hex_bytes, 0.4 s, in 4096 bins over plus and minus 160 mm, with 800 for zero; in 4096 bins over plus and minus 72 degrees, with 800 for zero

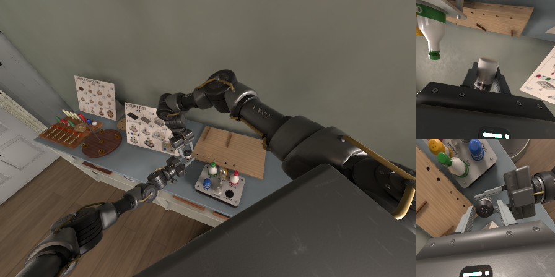R -112 617 426, 15 98 -16, -74 1 -67, 50. L -103 672 435, 67 14 73, -74 0 68, 34. Base. Camera 816, 0 76 65, 100 0 0

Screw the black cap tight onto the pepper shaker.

8047F78098F27D13118AA800800800800800800FFB800800800
